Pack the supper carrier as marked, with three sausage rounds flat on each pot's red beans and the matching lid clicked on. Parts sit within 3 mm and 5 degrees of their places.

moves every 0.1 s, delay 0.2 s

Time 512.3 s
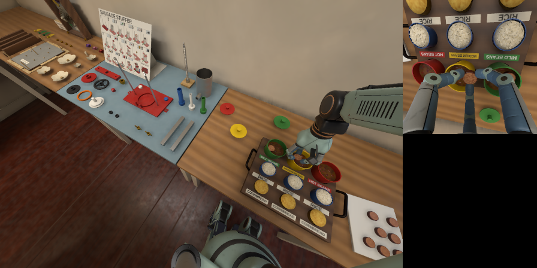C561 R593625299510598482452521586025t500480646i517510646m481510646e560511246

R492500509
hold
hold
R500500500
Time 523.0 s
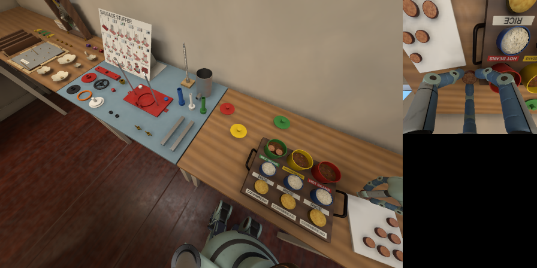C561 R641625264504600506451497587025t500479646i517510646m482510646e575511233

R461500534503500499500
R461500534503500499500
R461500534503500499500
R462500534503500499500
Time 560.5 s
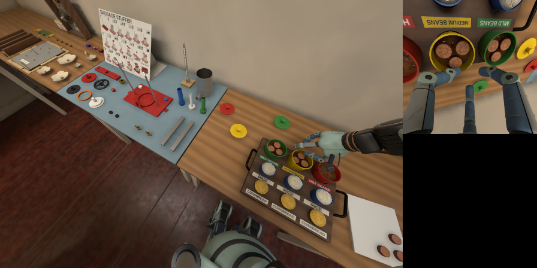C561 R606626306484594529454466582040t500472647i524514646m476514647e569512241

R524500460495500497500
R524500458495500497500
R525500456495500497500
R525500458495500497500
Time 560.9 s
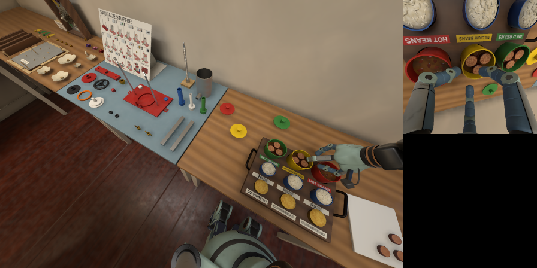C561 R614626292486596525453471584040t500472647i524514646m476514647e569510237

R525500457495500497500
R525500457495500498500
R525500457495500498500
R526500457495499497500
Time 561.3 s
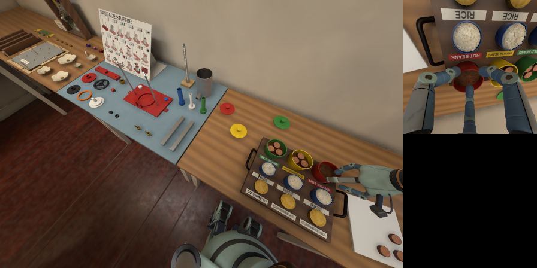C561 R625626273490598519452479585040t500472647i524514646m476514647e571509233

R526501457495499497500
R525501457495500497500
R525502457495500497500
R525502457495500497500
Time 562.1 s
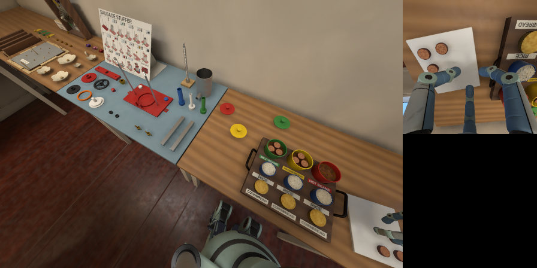C561 R647627234497600506451493587040t500472647i524514646m476514647e581512226

R512511480497500498500
R506511489
R502507496
hold
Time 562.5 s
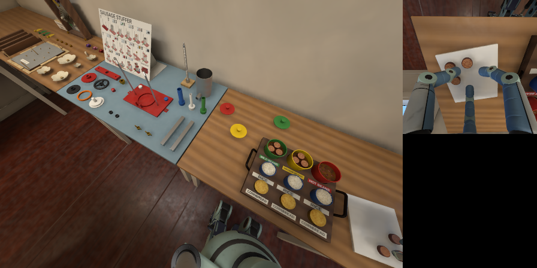C561 R655631221499600501451499587040t500472647i524514646m476514647e587514223

hold
hold
R499509500
R499518500
R500524500
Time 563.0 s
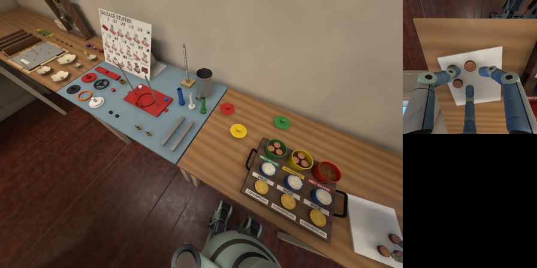C561 R656633219500600500451500587040t500472647i524514646m476514647e589515223

R500524500
R500519500
R500512500
R500506500
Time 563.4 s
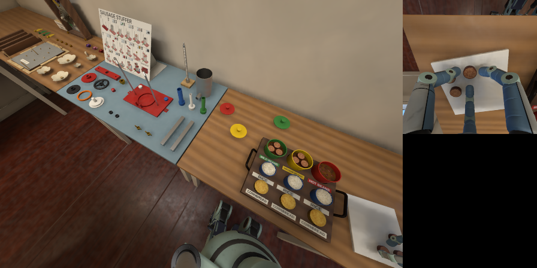C561 R655642219500600500451500587040t500472647i524514646m476514647e594518224

hold
hold
Rt500505500i496498500m505498500
hold
Rt500505500i496498500m505497500
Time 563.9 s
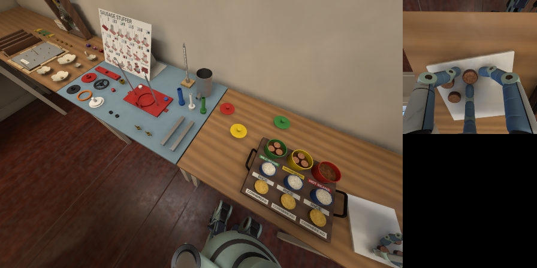C561 R655645219500600500451500587040t500472647i524514646m476514647e596520224

Rt500505500i496498500m505497500
Rt500505500i496498500
Rt500501499i499499499m502499499
Rt500504498i495497497m505497497
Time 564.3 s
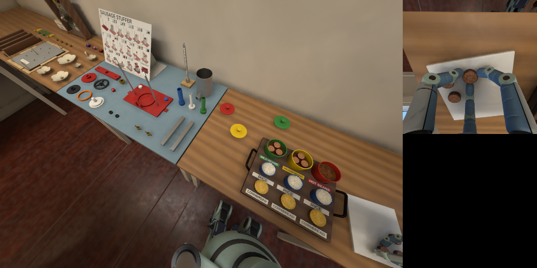C561 R655645219500600500451500587029t500478647i520512647m481511647e596520224

Rt500506497i492495496m509495496
R500498500m508495496
R500490500
R499480502m507496497
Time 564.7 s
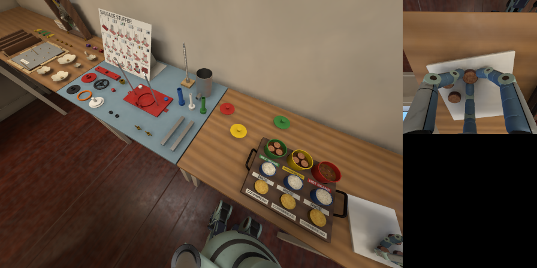C561 R655645219500600500451500587025t500479646i519511646m483510646e596520224

R497468508500500501500
R493462516500500503500
R487466527499500505500
R482475538499500506500
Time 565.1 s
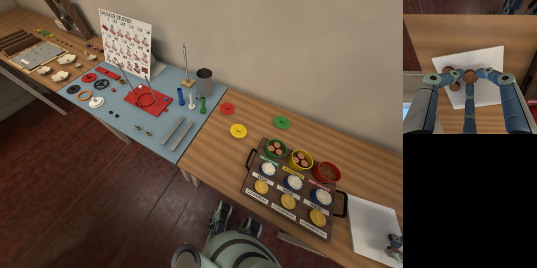C561 R654635222499600500451499587025t500479646i518510646m483510646e591516224

R479485544500500507500
R478492547501500507500
R478498547501500507500
R477500547500501508500
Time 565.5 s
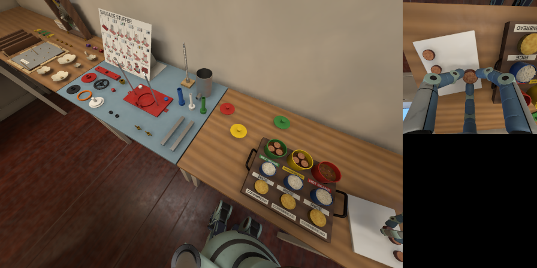C561 R646625238491600499451496587025t500479646i518510646m483510646e582513228

R477501547500501508500
R478501547501500507500
R477501548501500507500
R477500547501500507500
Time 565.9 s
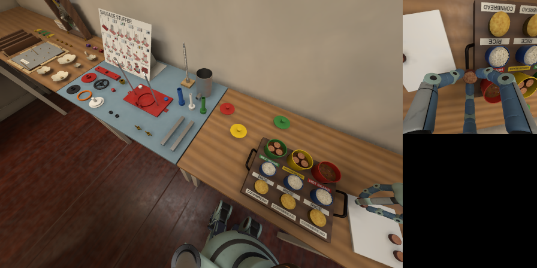C561 R636625259480598499453491588025t500479646i518510646m483510646e581514234

R480500542501500507500
R483501536501500506500
R488500526501500504500
R492500516500500503500
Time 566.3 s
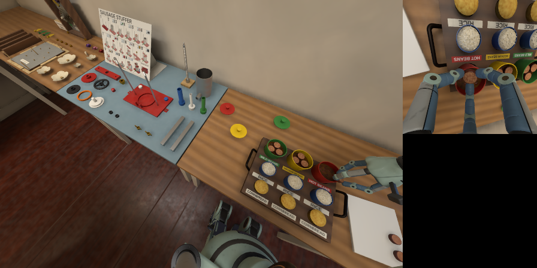C561 R627625278471596500453486587025t500479646i518510646m483510646e582517241

R497500507
hold
R500500500501501500500
hold
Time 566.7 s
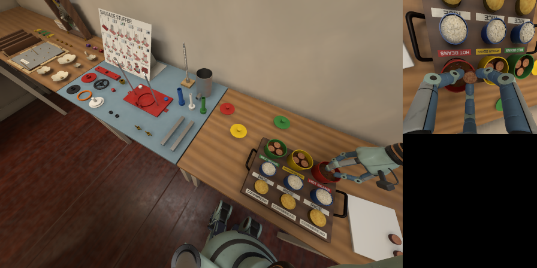C561 R624625285467595499454485587025t500479646i518510646m483510646e583519245

hold
R501506500
R502512499500499500500
R502515500
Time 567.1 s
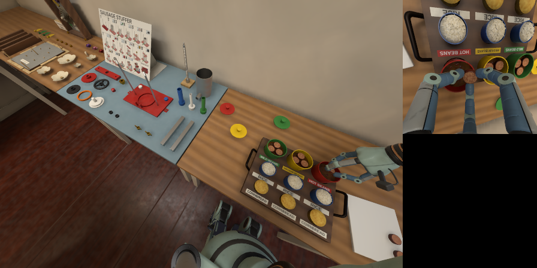C561 R624625285467595500454484588025t500479646i518510646m483510646e583519244

R501515500
R500512500
R500508500
hold
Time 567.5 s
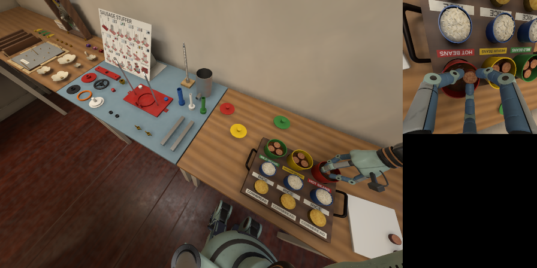C561 R624632285467594500454484587025t500479646i518510646m483510646e585521246

hold
hold
Rt500503499i497498499m503498499
Rt500499500i499500500m501500500
Rt500498500i502501500m498501500
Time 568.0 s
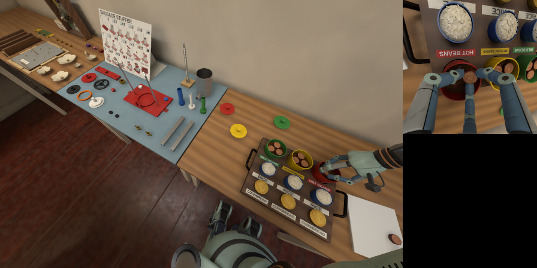C561 R624633285467595500454484587025t500479646i518510646m483510646e586522247

Rt500496500i504502500m496502500
Rt500494500i505503500m494504500
hold
hold
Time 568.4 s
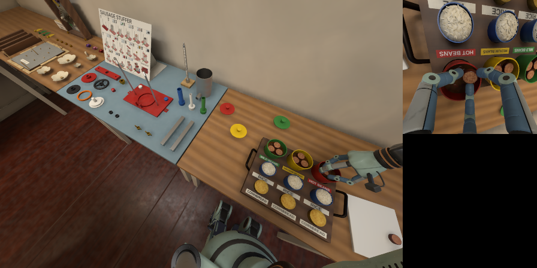C561 R624633285467595500454484587029t500477646i520512646m481511646e586522247

hold
R500498500
R500493500
R500489500
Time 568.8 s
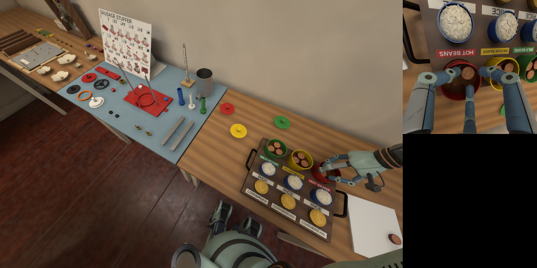C561 R624633285467595500454484587040t500472647i524514646m476514647e586522247

R500487500
R500489500
hold
hold
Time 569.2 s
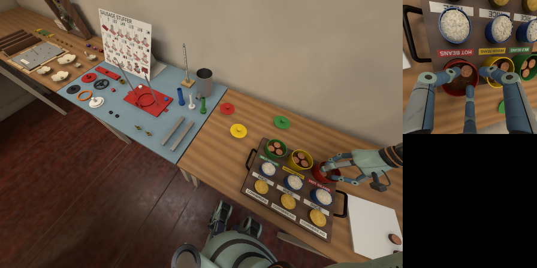C561 R624629285468595500454484587040t500472647i524514646m476514647e585520245

hold
R497500496494499497500
R494500492488498494500
R492501490485498492500
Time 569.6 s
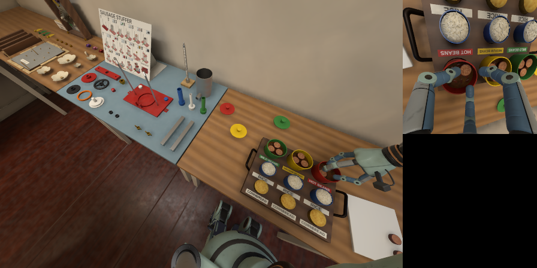C561 R624627285467595500454484587040t500472647i524514646m476514647e584520245

R492503489485498492500
R493508491487498493500
R495511493490498495500
R498510496494499497500
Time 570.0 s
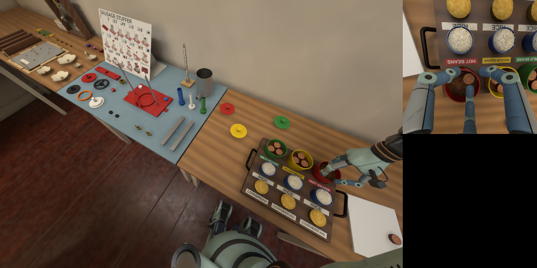C561 R621628280477595481451506587040t500472647i524514646m476514647e580519247

R499507499
R500504503
R501502504
R501501503m497502501
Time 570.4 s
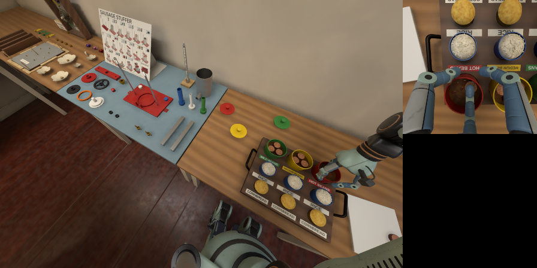C561 R620632278483594471450517585039t500472647i524514646m477513646e580520250

hold
Rm495503502
R500499501
R500494501m495503502
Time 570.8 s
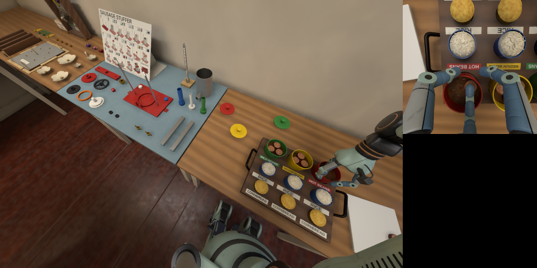C561 R620632279483594471450517585038t500472647i524514646m479512645e580521251

R500488500m495503502
R500486500m499501500
R500488500m501499499
R500493500m502499499
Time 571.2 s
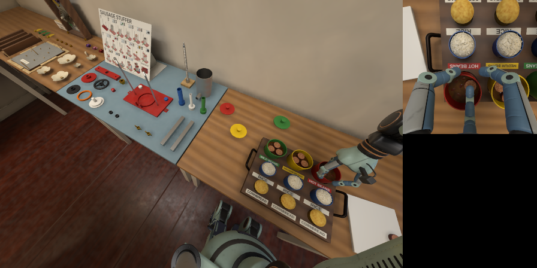C561 R620629279483594471450517585041t500472647i524514646m474515647e579520250

hold
hold
hold
R507500493501500500500
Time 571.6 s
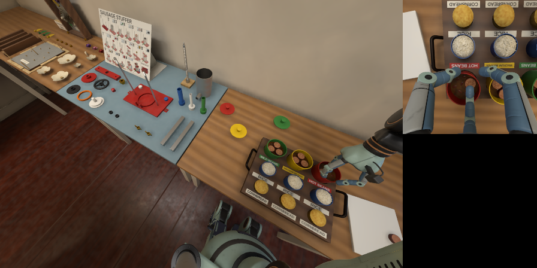C561 R620626279483594471450517585041t500472647i524514646m475514647e578519249

R516500484502500499500
R524500475504500498500
R531500468505500497500
R535500464506500496500
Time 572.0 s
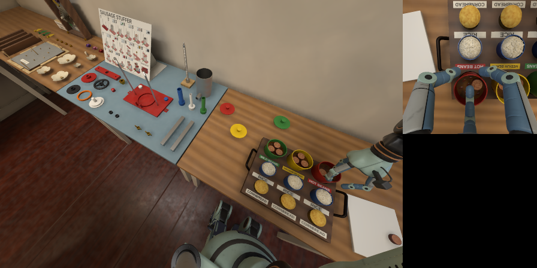C561 R625626275484595473450516585041t500472647i524514646m475514646e579518247

R536500462506500496500
R537500462506500496500
R537500463506499496500
R538501462506499495500
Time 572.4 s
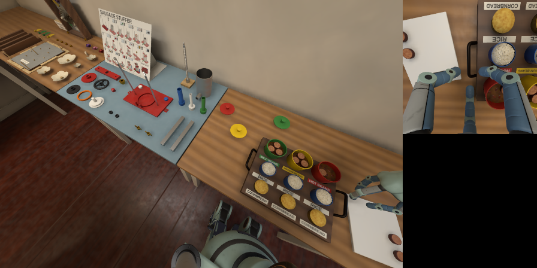C561 R640626259488598482451510587040t500472647i524514646m475514646e582517240

R537502461506500495500
R537503461506500496500
R537505462506500496500
R533508467505500496500
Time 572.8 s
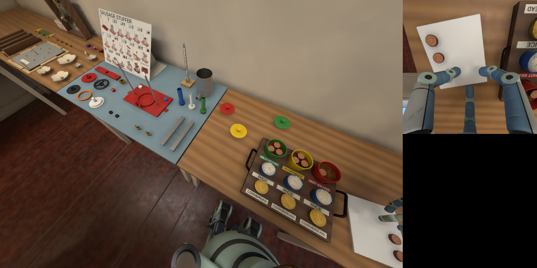C561 R657627242494599492451505587040t500472647i524514646m475514646e588517233

R527510472504500496500
R517511482503500498500
R509511491
R503507497500500499500
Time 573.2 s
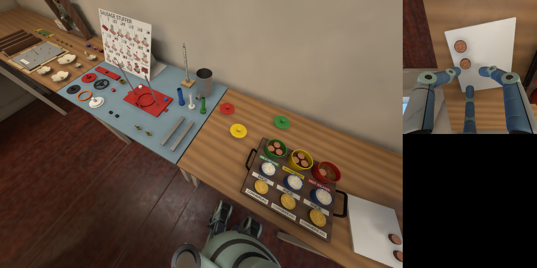C561 R670630229499600499451500587040t500472647i524514646m475514646e596521227

hold
R500500500
hold
R500502500
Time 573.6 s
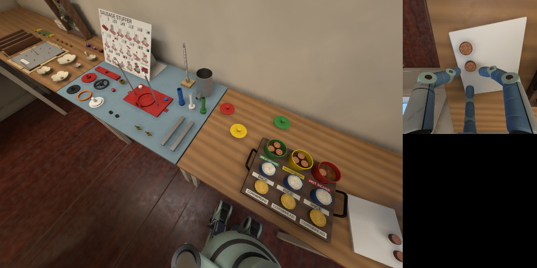C561 R671633227500600500451500587040t500472647i524514646m475514646e599523226

R499509501
R499517501
R499523500501500500500
R500525500
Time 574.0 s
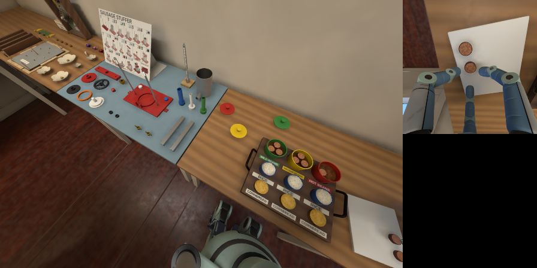C561 R671636228500600500451500587040t500472647i524514646m475514646e600523226

R500519500
R499512500
R499506500
hold
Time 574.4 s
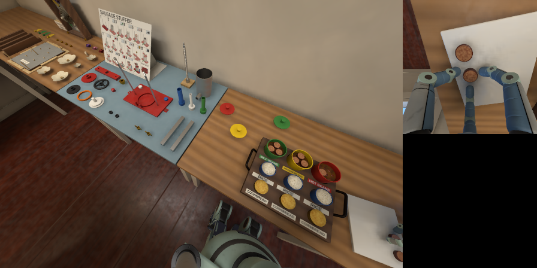C561 R671645228500600500451499587040t500472647i524514646m475514646e604527226

hold
Rt500510500i492495500m509495500
R500500500t500503499i496498499m504498499
Rt500507498i492495497m508495497
Rt500506498i491495497m508495497
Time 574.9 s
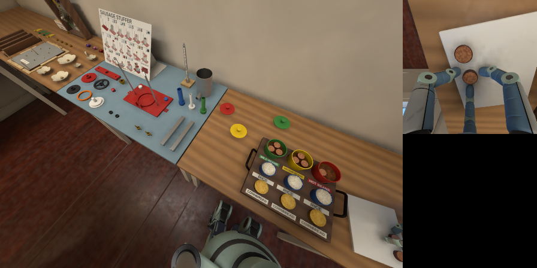C561 R671645228500600500451500587037t500474647i523513646m477513647e604527226

R500495500
R500486500i494497498
R498475503499500499500
R494466508
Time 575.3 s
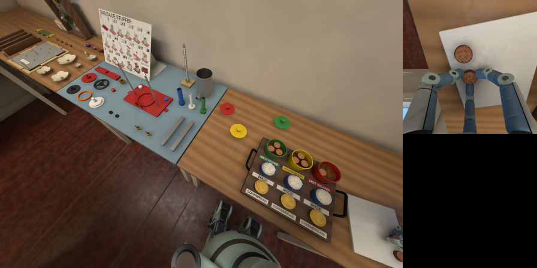C561 R671645227500600500451499587025t500479646i518510646m482510646e604527226

R487465517498500499500
R480469527497500499500
R475478533496500499500
R471487537496500498500
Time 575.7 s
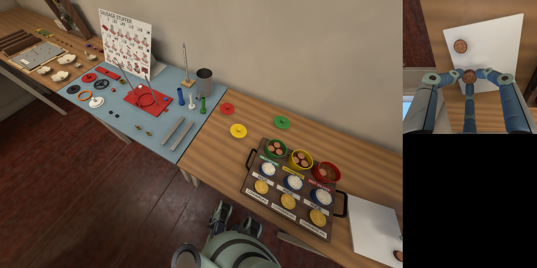C561 R668632231501600499451502587025t500479646i517510645m482510646e595520227

R470493539496500498500
R470497539496500498500
R470500540496500498500
R470501539496500498500
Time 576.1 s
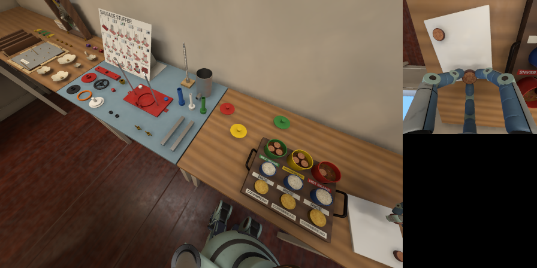C561 R656625247504600493451509587025t500479646i517510645m482510646e584515233

R470500540496500498500
R470500540496500498500
R472500537496500498500
R476500532497500499500
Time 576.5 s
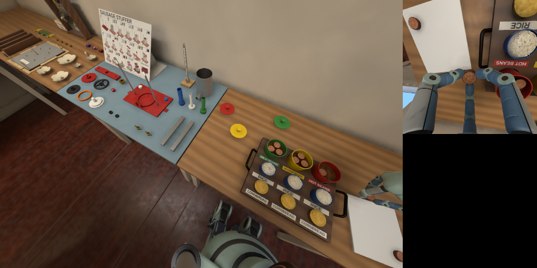C561 R643625264508599486452516586025t500479646i517510645m482510646e576513238

R481500525498500499500
R486501518498500499500
R492500510
hold
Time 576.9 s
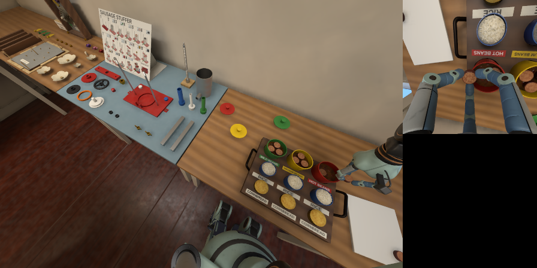C561 R633625278511598481452522585025t500479646i517510645m482510646e573514243

Rt500505498i495496498m507497497
hold
hold
R500506501
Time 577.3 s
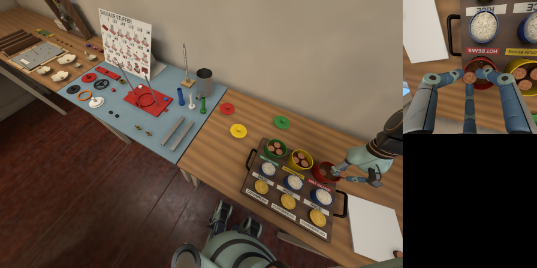C561 R631625281511597480452523585025t500479646i517510645m482510646e572514244

R499511501
R499514501
R500514500
R500512500
